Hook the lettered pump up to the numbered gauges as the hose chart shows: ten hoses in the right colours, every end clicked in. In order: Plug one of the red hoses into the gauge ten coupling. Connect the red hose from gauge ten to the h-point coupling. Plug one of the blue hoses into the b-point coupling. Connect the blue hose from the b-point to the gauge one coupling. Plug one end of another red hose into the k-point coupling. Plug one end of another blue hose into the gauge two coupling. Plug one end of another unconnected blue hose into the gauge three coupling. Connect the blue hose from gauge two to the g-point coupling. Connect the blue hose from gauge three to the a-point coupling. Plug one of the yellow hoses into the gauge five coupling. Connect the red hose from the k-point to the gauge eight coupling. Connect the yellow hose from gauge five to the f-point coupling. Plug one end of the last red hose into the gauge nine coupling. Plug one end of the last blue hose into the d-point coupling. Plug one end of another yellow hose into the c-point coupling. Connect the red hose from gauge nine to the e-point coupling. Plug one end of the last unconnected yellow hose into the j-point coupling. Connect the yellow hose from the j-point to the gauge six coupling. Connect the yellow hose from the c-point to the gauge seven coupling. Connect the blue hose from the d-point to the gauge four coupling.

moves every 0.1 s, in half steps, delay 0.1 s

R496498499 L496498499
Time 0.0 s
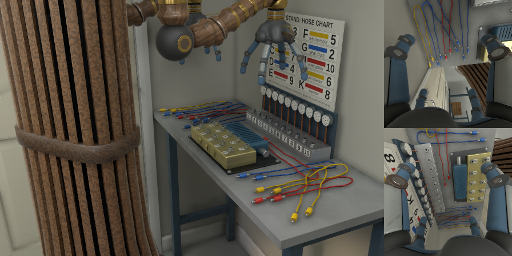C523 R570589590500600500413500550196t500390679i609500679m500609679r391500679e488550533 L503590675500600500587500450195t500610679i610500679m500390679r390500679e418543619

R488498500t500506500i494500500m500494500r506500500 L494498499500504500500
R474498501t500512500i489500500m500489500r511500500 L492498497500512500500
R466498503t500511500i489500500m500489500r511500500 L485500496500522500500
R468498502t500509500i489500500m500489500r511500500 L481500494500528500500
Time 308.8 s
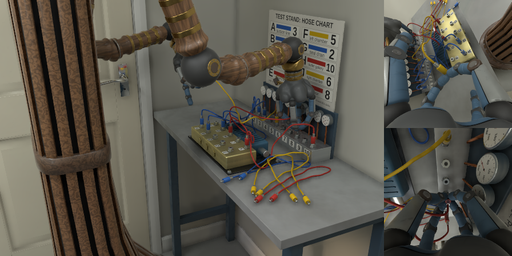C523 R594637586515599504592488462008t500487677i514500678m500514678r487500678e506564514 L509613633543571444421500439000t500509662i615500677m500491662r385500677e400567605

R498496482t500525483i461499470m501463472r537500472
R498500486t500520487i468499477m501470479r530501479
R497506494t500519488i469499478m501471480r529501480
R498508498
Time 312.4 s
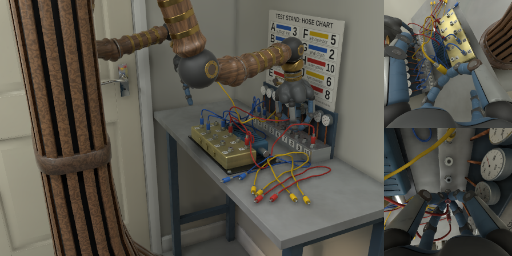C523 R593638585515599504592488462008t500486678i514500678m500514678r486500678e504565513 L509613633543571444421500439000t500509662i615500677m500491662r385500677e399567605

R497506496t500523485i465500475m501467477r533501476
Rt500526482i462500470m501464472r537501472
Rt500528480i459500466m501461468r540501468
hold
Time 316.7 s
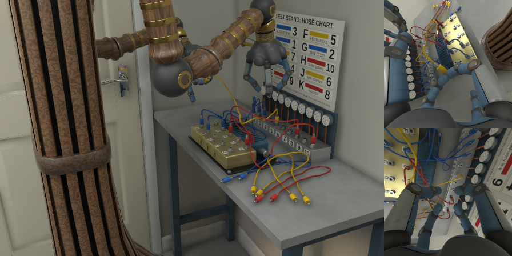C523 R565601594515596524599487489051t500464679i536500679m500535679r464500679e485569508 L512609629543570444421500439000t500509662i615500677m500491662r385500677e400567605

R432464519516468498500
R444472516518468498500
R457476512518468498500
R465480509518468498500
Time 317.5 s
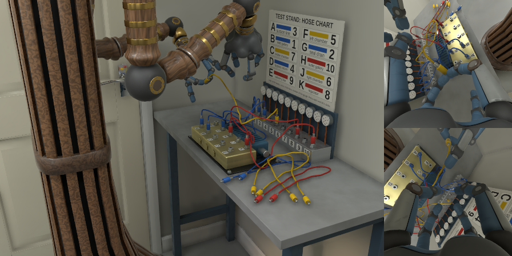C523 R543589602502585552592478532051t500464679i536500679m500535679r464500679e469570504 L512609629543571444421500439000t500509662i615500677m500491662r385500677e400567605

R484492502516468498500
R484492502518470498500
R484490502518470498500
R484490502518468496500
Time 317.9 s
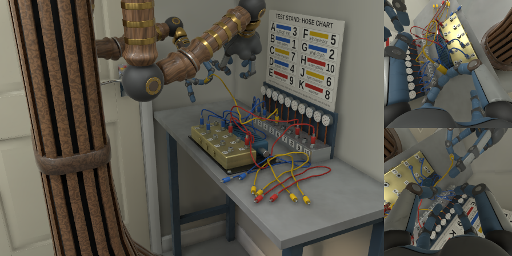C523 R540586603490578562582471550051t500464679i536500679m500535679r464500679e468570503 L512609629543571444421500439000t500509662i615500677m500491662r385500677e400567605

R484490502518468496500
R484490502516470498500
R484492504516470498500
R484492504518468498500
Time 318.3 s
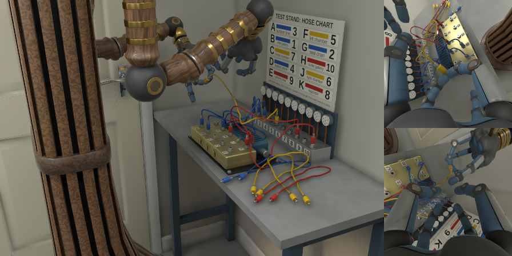C523 R536584604477570567567461564051t500464679i536500679m500535679r464500679e470570504 L512609629543571444421500439000t500509662i615500677m500491662r385500677e400567605

R484490504518468496500
R484490502516468496500
R482490504516470498500
R483494506516470498500
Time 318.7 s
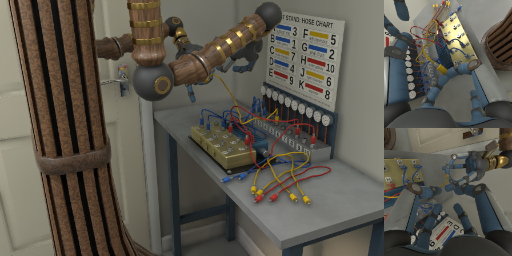C523 R532582606462563568548450572051t500464679i536500679m500535679r464500679e475570504 L512609629543571444421500439000t500509662i615500677m500491662r385500677e400567605

R476510517514474498500
R468530529510482499500
R465544537506492499500
R465548539
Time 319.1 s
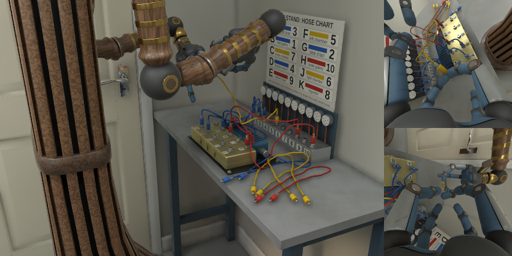C523 R527584610450556566533442575051t500464679i536500679m500535679r464500679e479570505 L512609629543571444421500439000t500509662i615500677m500491662r385500677e400567605

R470540530500500498500
R479530521
R487518512
R493508505
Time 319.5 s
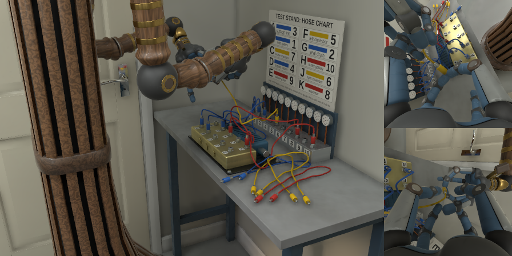C523 R520594618449556565532441575051t500464679i536500679m500535679r464500679e477570506 L512609629543571444421500439000t500509662i615500677m500491662r385500677e400567605

hold
hold
hold
R491514509t500505500i494500500m500495500r504500500
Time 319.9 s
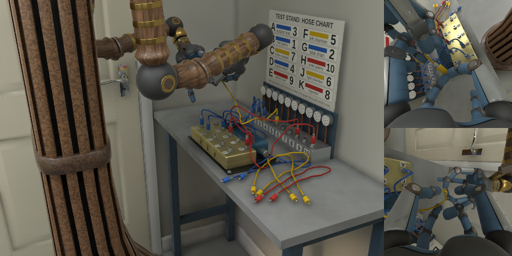C523 R520595619450556566532441575051t500464679i536500679m500535679r464500679e476570506 L512609629543571444421500439000t500509662i615500677m500491662r385500677e400567605

R485528520
R481530523i494500500m500495500r504500500
R483526520t500505500i494500499m500495500r505500500
R486520514i494500500m500495500
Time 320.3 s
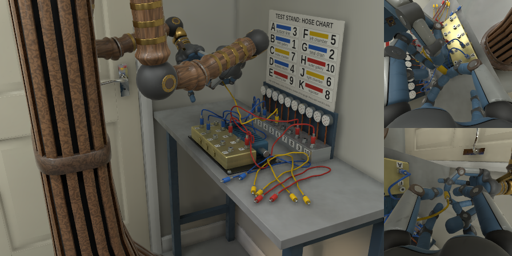C523 R517600623449556565532442575042t500469679i530500679m500531679r468500679e477570506 L512609629543571444421500439000t500509662i615500677m500491662r385500677e400567605

R491512507t500504500i494500500m500495500r505500500
Rt500505500i495500500m500494500r505500500
R498500498i494500500m500494500r505500500
Rt500505500i494500500m500494500r505500500
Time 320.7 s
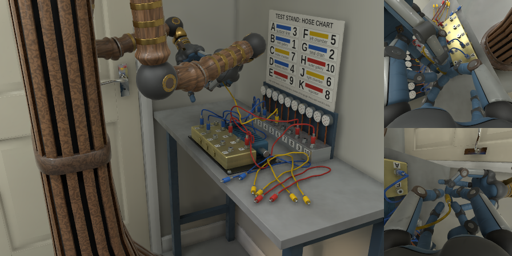C523 R515603625450556566532441575030t500475679i524500679m500525679r474500679e476570506 L512609629543571444421500439000t500509662i615500677m500491662r385500677e400567605

Rt500505500i494500500m500494500r505500500
Rt500505500i494500499m500494499r505500500
Rt500505500i494500499m500494499r505500500
Rt500505500i494500500m500494500r505500500
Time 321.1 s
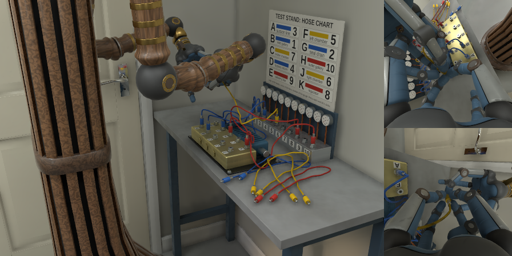C523 R515603625450556566532441575017t500481679i517500679m500518679r479500679e476570506 L512609629543571444421500439000t500509662i615500677m500491662r385500677e400567605

Rt500505500i499500500m500495500r505500500
Rt500503500m500500499r506500500
Rt500500499i501500499r506500500 Lt500492493m500513490
Rt500507496i488500494m500488494r509500495 Lt500493494m500511491
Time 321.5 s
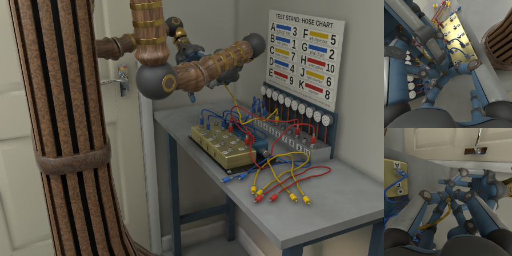C523 R515603625450556566532441575013t500484680i516500680m500516680r484500680e476570506 L512609630543571444421500439000t500509662i615500677m500491662r385500677e400567605

R498498498t500517489i472500483m500472484r523500484
Rt500523486i465500477m500466478r530500478
hold
Ri468501478m501469479
Ri467501477m502468478r530500478
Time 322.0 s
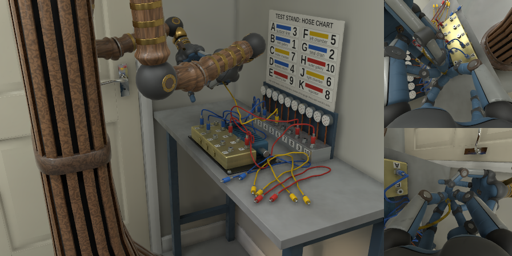C523 R515603625450556566532442575008t500486678i514500679m499514679r486500679e476570506 L512609629543571444421500439000t500509662i615500677m500491662r385500677e400567605

Rt500522486i467501476m502467477r531500477
Rt500523485i466500475m502466476
Ri465500475r532500476
Rt500524484i464501474m502465475r533500475
Ri463501473m502464474r534500474 Lt500494495m500509493
Rt500525483i463501472m502463473r534500473 Lt500498499m500503498
Ri462501471m502462472r535500473 L498500498t500501500m500499500
Rt500526482i461501470m502462471r536500472 Lt500502500
Rt500527482i461501469m502461471r536500471 L496504503t500502500m500498500
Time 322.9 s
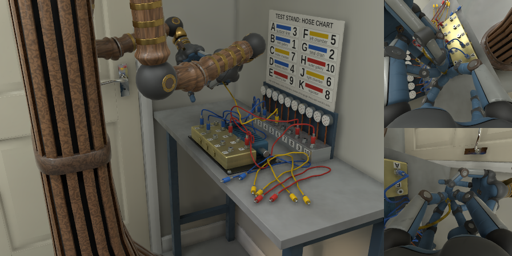C523 R515603625450556566532442575008t500486678i514500679m499514679r486500678e476570506 L512609630543571444421500439000t500510662i615500677m500490662r385500677e400567605

Rt500527481i460501468m502461470r537500470 L487514512t500503500m500497500
Rt500528481i459501468m502460469 L477518523t500506500i507500497m500493500r493500497
Rt500528480i459501467m502459468r538500469 L467498537t500507500i519500490m500492500r483500491
Ri458501466r539500468 L462476545t500505501i520500489m500494501r480500489
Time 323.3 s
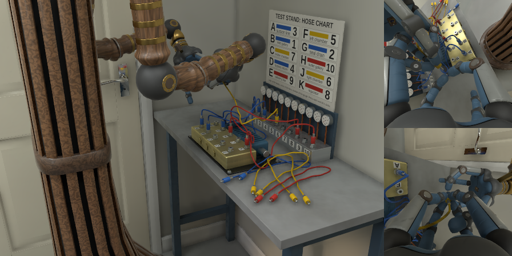C523 R515603625450556566532441575008t500486678i514500679m499514679r486500678e476570506 L508612634543570444421500439009t500515662i618500676m500486662r381500676e400567605

Rt500529479m503458467r539500467 L462466545i519500488r484500490
L465468541i514500489r487500490
L474474530i510500492r491500492
L482480519r490500491
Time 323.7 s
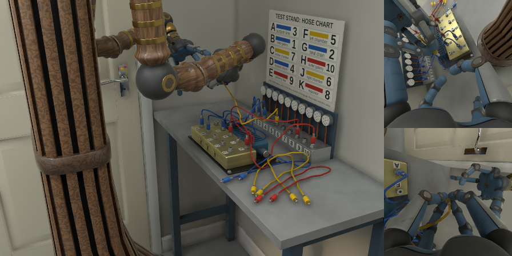C523 R515603625450556566532441575008t500486678i514500679m500514679r486500678e476570506 L501605644544570444421500439017t500518663i641500662m500482662r363500665e401568605

L489488510i504500497
L494494503r491500492
Lr495500496
Lr495500496
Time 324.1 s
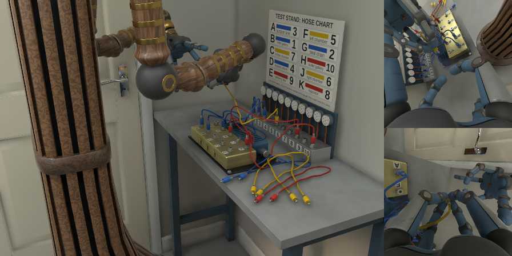C523 R515603625450556566532441575008t500486678i514500679m500514679r486500678e476570506 L499603647543570444421500439017t500518663i646500657m500482662r357500660e403568606

Lr498500498
hold
L498498498
R501502494494502497500 L496504503503494506500r498500498
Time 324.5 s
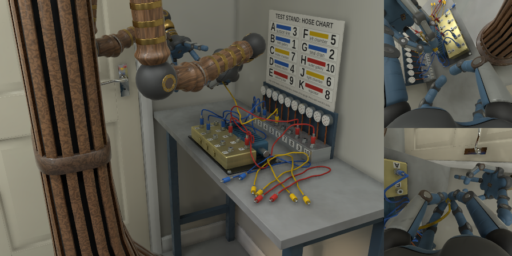C523 R515603625450556566532441575008t500486678i514500679m500514679r486500678e476570506 L499603647543570444421500439017t500518663i646500657m500482662r356500659e403568606

R503506492487506492500 L495510507503488510500
R505508489480508487500 L491514509506482513500r497500497
R504510487474508483500 L488516514506476517500
R506510487471508482500 L488518516507472519500
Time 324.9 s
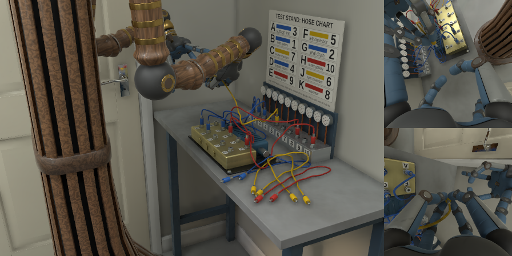C523 R517605624457567560531449580008t500486678i514500679m500514679r486500678e475570506 L497606649542576451428495431017t500518663i646500657m500482662r356500660e401568605

R508510487471510482500 L490520517509472519500
R508512487471510482500 L490522517509472519500
R508514487471510480500 L490520517509472519500
R506512487469510480500 L490520515509474521500
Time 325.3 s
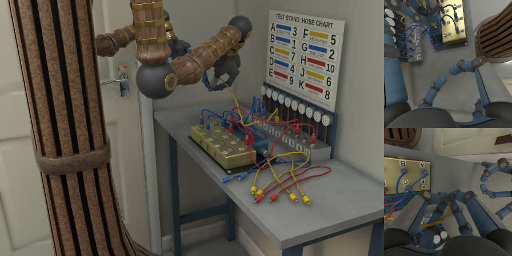C523 R519609620471584546532463587008t500486678i514500679m500514679r486500678e476570507 L495611654540584464446490416017t500518663i646500657m500482663r356500660e398567603

R506512487469510482500 L488522516509474521500
R506514487471510482500t501528480i457501465m503459468 L488522518509472519500
R507516489471510482500 L490520515509472519500
R505528491471510482500 L490520515509472519500
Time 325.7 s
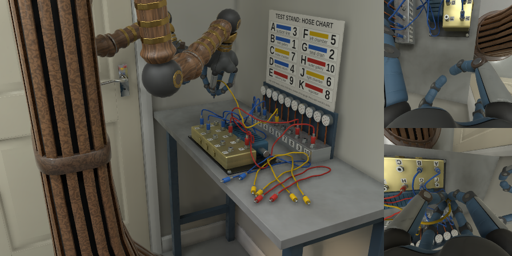C523 R521613618487595527535479591008t500486678i514500679m500514679r486500678e480570510 L493617659532592477467488406017t500518663i646500657m500482663r357500660e398567602

R505546495476508483500 L490522517507472521500
R500562502485504490500 L490522517507474521500
R497568504 L490520515509474521500
R496556503 L492520515509472519500
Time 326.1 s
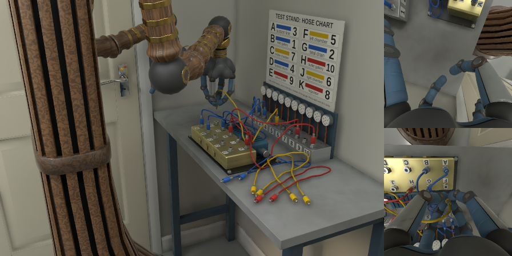C523 R522625617497599512538490592008t500486678i514500679m500514679r486500678e484569514 L490622664521597488489490401017t500518663i646500657m500482663r357500660e399567602

R498538498 L490520517509472519500
R500520498 L490520515509474521500
R500508498 L492520515507476519500
R498502498 L494516513506480515500
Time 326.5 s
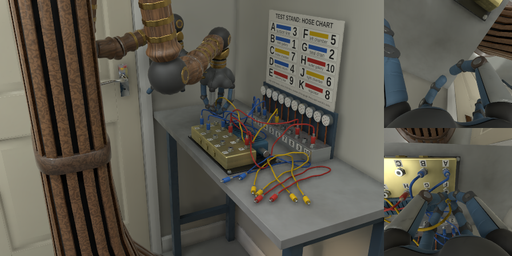C523 R522632618497599512538490592008t500486678i514500679m500514679r486500678e484569513 L488627668507600497512496401017t500518663i646500657m500482663r357500660e403568603

L493512511506484513500
hold
Rt501528480i457502464r539500468 L498500498502498502500
R499498496t501528480
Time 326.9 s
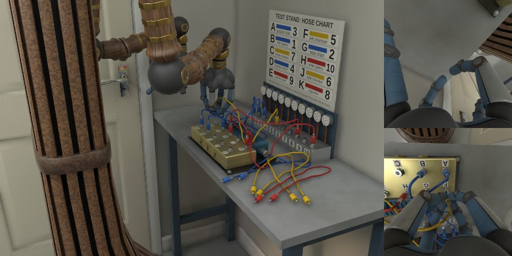C523 R522633618497599512538490592008t500486678i514500679m500514679r486500678e484569513 L487630671500600500521500402017t500518663i646500657m500482663r357500660e407569605

Rt501528480 L500498498
R500500498t501528480
R500508498502500502500t501528480
R501514496506500503500t501528480
